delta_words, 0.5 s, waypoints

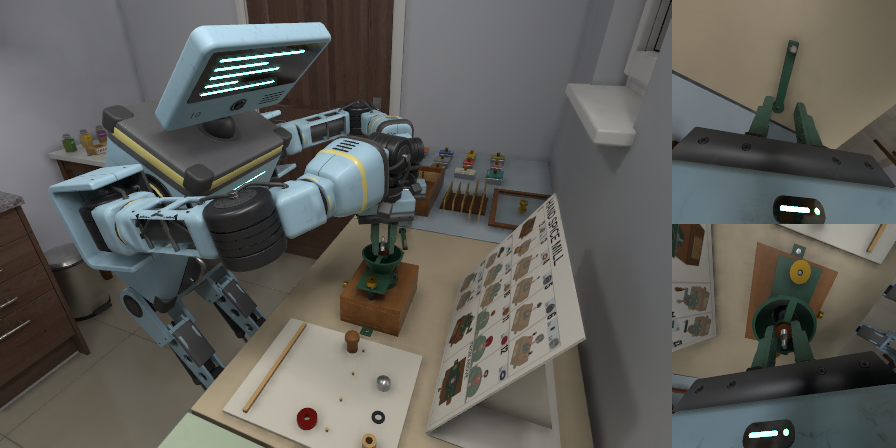R 88 424 672, 0 100 1, -99 0 -10, 21. L 184 518 975, 0 100 0, -100 0 7, 30. Base. Camera 577, -1 48 88, 100 3 0

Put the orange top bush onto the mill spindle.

R down 2 tipnear 1 open 10 L down 1 tipaway 0 B501499500
